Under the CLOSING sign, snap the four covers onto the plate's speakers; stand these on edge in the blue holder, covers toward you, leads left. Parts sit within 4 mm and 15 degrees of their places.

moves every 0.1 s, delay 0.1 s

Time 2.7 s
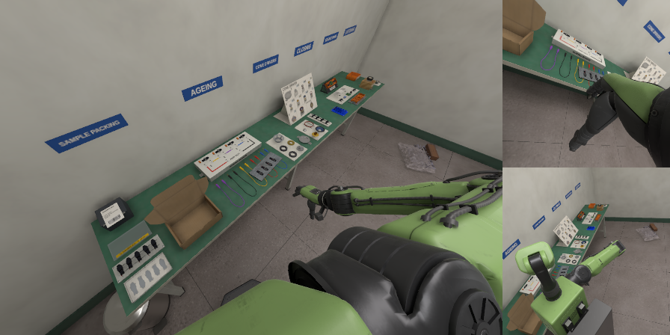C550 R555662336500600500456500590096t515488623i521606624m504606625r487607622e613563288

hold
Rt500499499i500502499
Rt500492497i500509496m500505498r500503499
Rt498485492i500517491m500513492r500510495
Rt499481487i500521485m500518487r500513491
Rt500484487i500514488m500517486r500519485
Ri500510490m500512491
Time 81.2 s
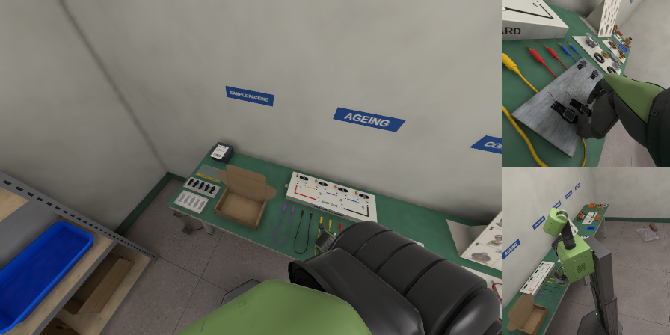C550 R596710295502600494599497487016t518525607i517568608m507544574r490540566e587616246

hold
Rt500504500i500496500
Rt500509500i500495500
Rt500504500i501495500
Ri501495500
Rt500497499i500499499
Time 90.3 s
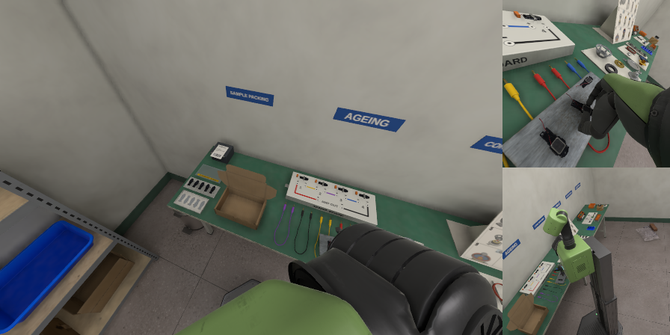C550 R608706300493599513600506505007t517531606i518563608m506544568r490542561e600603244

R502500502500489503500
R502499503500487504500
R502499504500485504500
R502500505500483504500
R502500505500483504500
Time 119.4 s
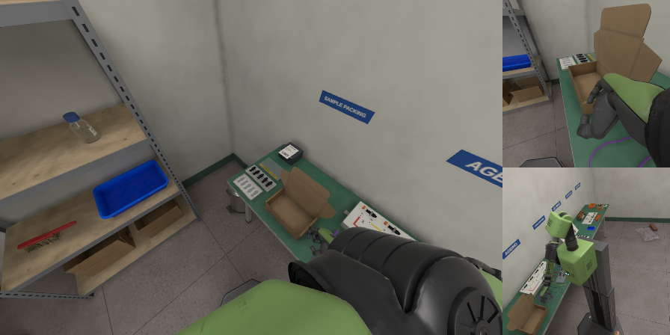C550 R560687304444583495491500600015t517526606i518568608m507544574r490540566e609590241

B500500572
B500500567
B500500561
B500500553
B500500544
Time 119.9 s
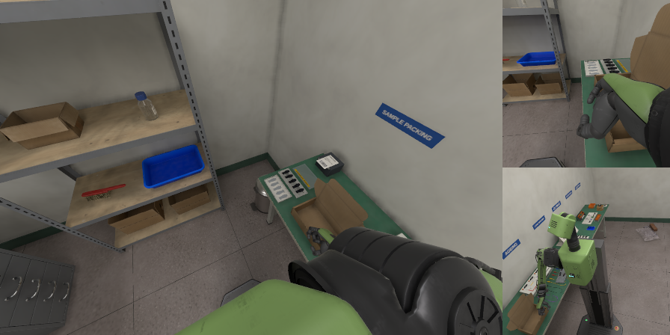C550 R560687304444583495491500600015t517526606i518568607m507544574r490540566e609590242

B500500534
B500500524
B500500513
R501500499 B499500504
B496500500
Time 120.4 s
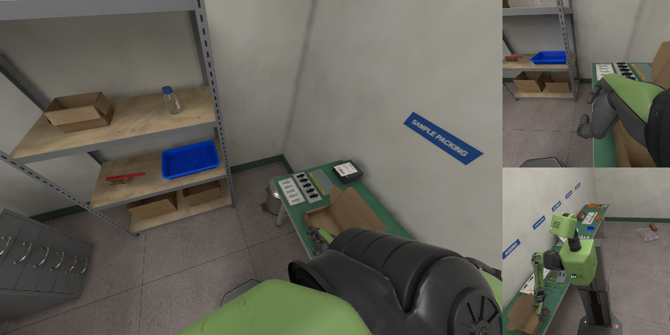C550 R560687304444583495491500600015t517526606i518568608m507544574r490540566e609590244

B491500499
R500500499 B485500499
B479500499
B474500499
B469500499
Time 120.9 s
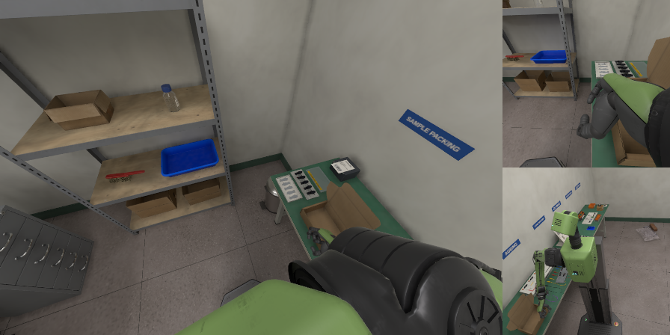C550 R561687304444583495491500600015t517526606i518568608m507544574r490540566e608590245

B465500500
B460500500
B456500500
B451500499
B447500499
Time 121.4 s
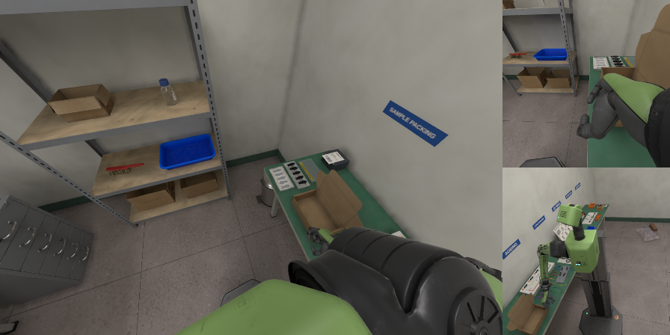C550 R561687304444583495491500600015t517526606i518568607m507544574r490540566e608590246

B444500499
B441500499
B437500499
B435500499
B432500499
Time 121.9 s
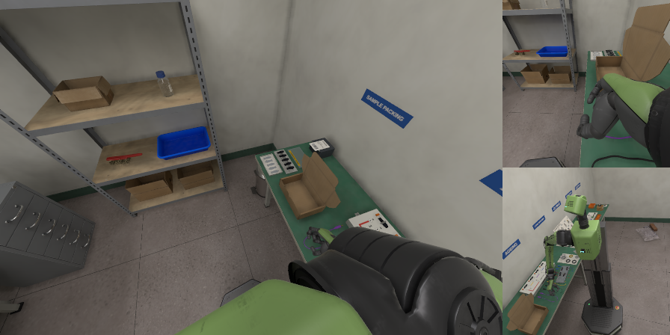C550 R561687304444583495491500600015t517526606i518568607m507544574r490540566e607590247

B430500499
B428500499
B427500499
B426500499
B426500499
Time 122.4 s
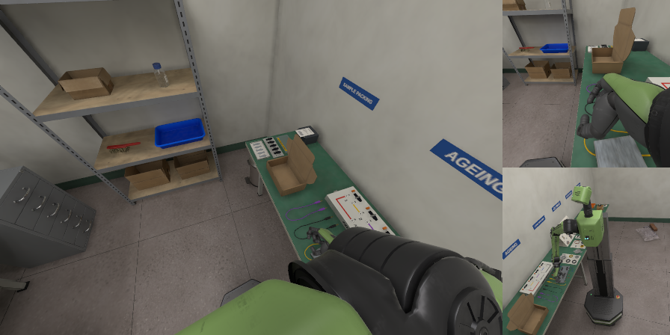C550 R560687304444583495491500600015t517526606i518568608m507544574r490540566e607590247

B425500499
B426500499
B427500499
B427500499
B428500499
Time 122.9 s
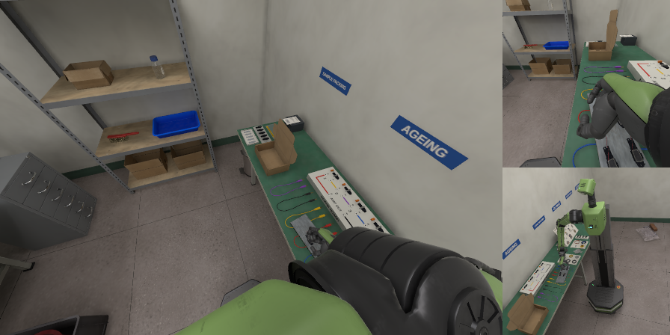C550 R560687304444583495491500600015t517526606i518568608m507544574r490540566e607590248

B430500499
B433500499
B435500499
B437500499
B441500499
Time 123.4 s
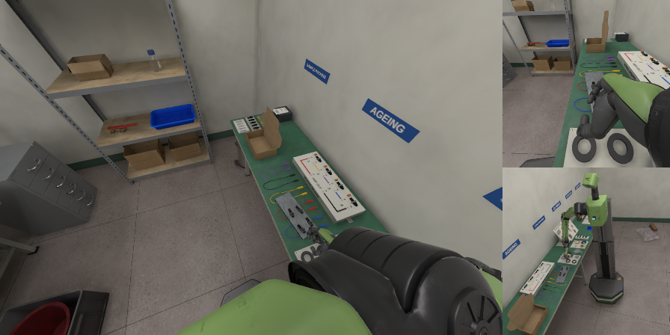C550 R560687304444583495491500600015t517526606i518568608m507544574r490540566e607590247

B445500499
B448500499
B452500499
B456500499
B461500500
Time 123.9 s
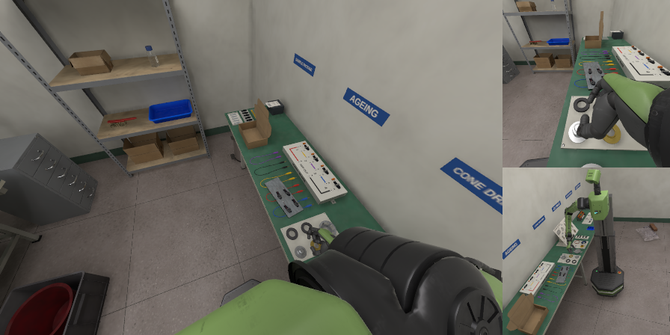C550 R560687304444583495491500600015t517526606i518568608m507544574r490540566e607590246

B465500500
B470500500
B475500500
B481500500
B486500500
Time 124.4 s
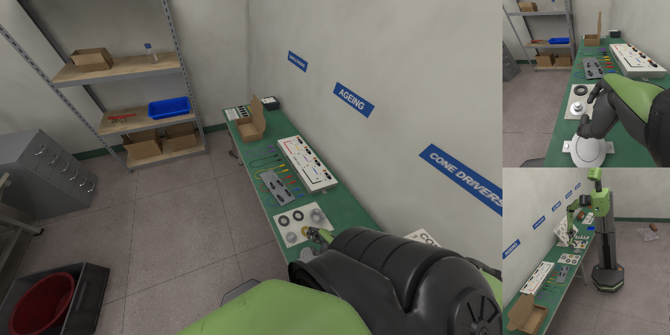C550 R560687304444583495491500600015t517526606i518568607m507544574r490540566e608590245

B491500500
hold
B499500497
B500500490
B500500482
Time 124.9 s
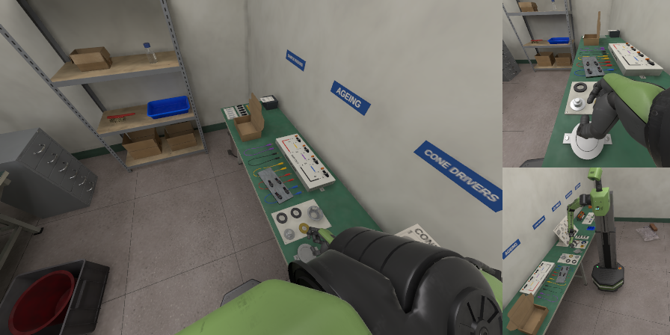C550 R560687304444583495491500600015t517526606i518568608m507544574r490540566e609590244

B500500474
B500500467
B500500459
R500500500 B500500453
B500500447
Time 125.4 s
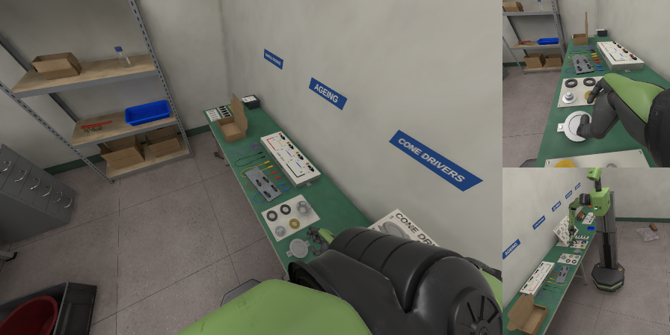C550 R560687304444583495491500600015t517526606i518568608m507544574r490540566e608590246

B500500441
B500500436
R501500499 B500500431
B500500427
B500500424
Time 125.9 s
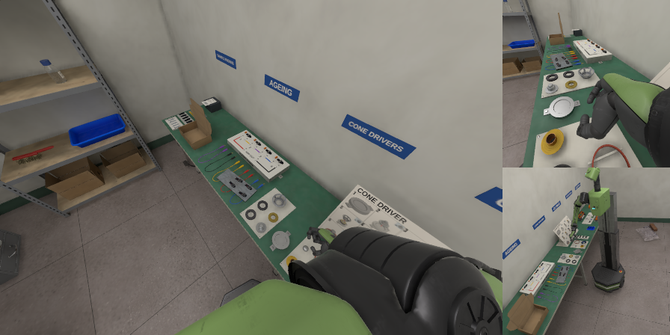C550 R561687304444583495491500600015t517526606i518568607m507544574r490540566e608590247

B500500421
B500500418
B500500417
B500500416
B500500416
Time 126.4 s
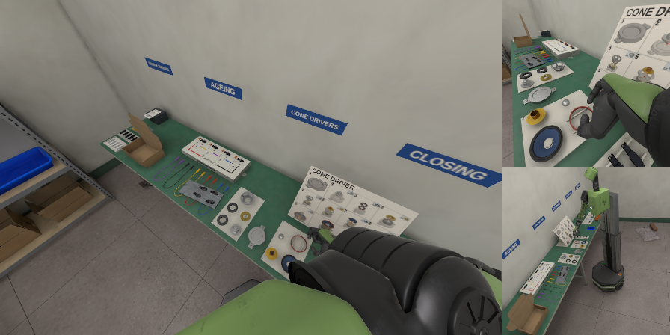C550 R561687304444583495491500600015t517526606i518568607m507544574r490540566e608590247

B500500416
B500500419
B500500420
B500500423
B500500427
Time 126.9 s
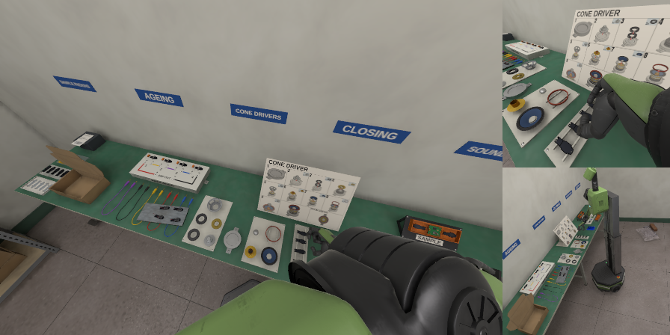C550 R561687304444583495491500600015t517526606i518568608m507544574r490540566e608590247

B500500431
B500500436
B499500442
B499500447
B500500454
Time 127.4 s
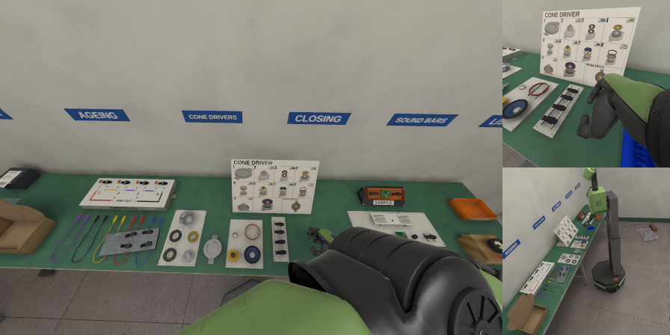C550 R561687304444583495491500600015t517526606i518568608m507544574r490540566e608590246

R499500500 B501500460
B500500468
R499499501 B500500475
B500500482
R499499500 B500500489
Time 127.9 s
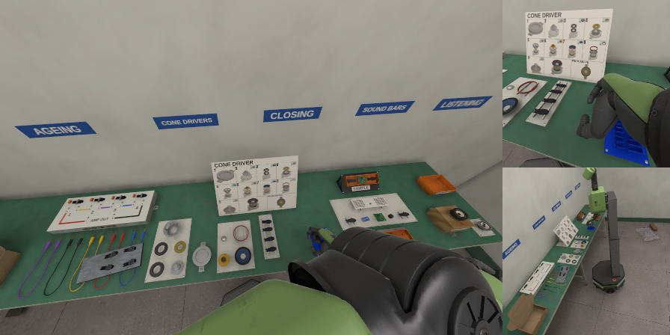C550 R561687304444583495491500600015t517526606i518568608m507544574r490540566e609590245

hold
hold
R500500500
R500500500
hold
hold
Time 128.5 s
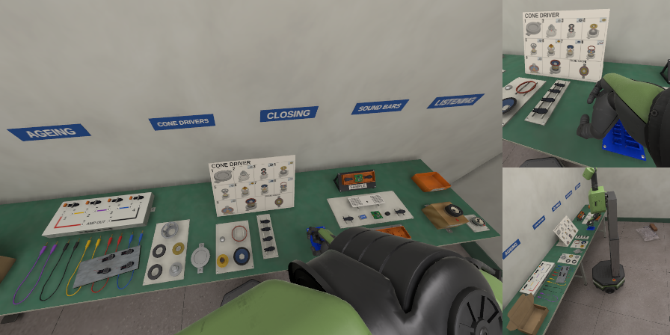C550 R560687304444583495491500600015t517526606i518568608m507544574r490540566e609590244

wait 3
R495502500501500496500
R490503500501499492500
R485505500502499488500
R481506499503499484500
R477507499503498482500
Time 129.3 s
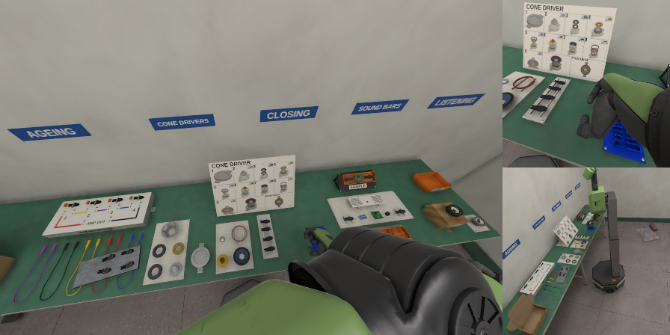C550 R557689304453588496490499600015t517526606i518568607m507544574r490540566e607592241

R475508500503498483500
R475509500502498487500
R475509500501498490500
R475510500501498493500
R475510499501498496500
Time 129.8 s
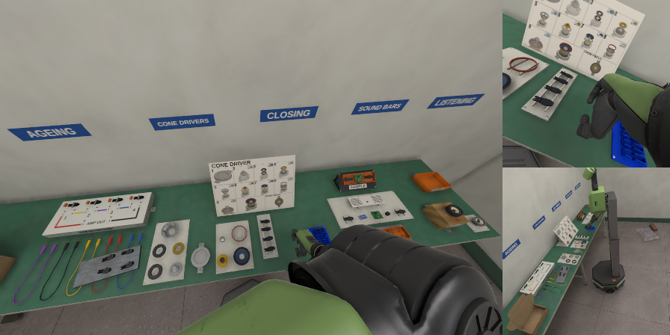C550 R545694304479598499486498599015t517526606i518568607m507544574r490540566e594605231

R476510499501498497500
R476509499501498498500
R475509499501498499500
R476510499
R478509499500499500500
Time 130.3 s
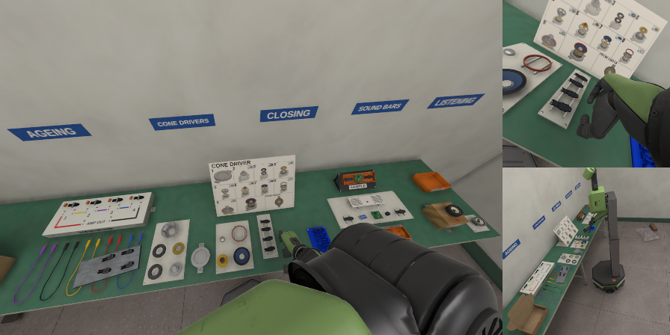C550 R532699304484599500482497598015t517526606i518568608m507544574r490540566e578616226

R480507499501498500500
R485506500
R490504499
R494502499
R497501499500500500500
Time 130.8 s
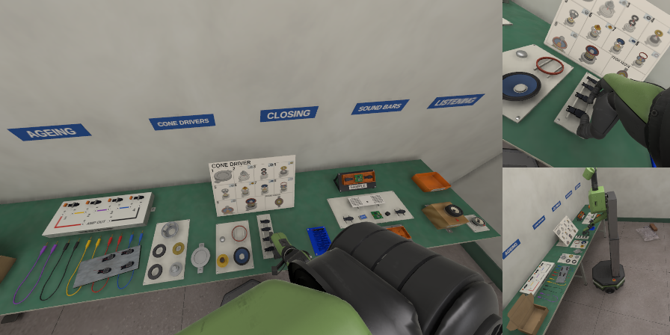C550 R523703304484599501480496598015t517526606i518568608m507544574r490540566e568621224

hold
hold
R500500500
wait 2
R500503500
R500507500
R500509500
